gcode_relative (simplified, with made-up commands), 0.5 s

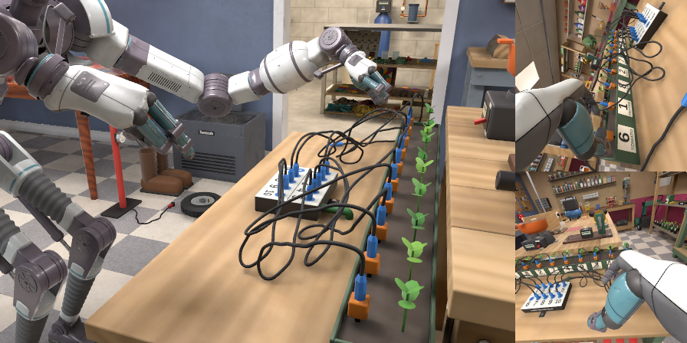R 702 -296 196, 17 62 -76, 97 -25 1, 50, tips 21 9 154, 21 106 155, 9 55 93. L 957 417 128, 67 -1 -74, -32 90 -31, 16, tips 24 -33 134, 25 -84 135, 9 -54 93. Base. Camera 1084 -856 409, -35 86 -37, 93 37 0

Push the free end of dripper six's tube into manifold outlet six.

T1 G91 G1 X0.0 Y0.0 Z0.0 A0.0 B0.0 C0.0 S50.0
T2 G91 G1 X-27.9 Y-6.0 Z-18.9 A-7.7 B18.9 C1.4 S16.3
